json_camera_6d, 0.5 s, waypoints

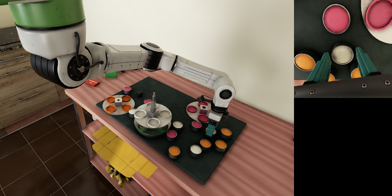R 304 145 884, -2 80 60, 54 -49 68, 56. Base. Camera 684, 2 -80 -59
{"arm": {"position": [0.304, 0.145, 0.884], "rotation": [-0.843, -0.337, 0.419, 0.537, -0.493, 0.684], "gripper": 0.056}, "base": [0.000, 0.000, 0.000]}

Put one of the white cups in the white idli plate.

{"arm": {"position": [0.304, 0.157, 0.892], "rotation": [-0.843, -0.337, 0.420, 0.538, -0.493, 0.683], "gripper": 0.042}, "base": [0.000, 0.000, 0.000]}
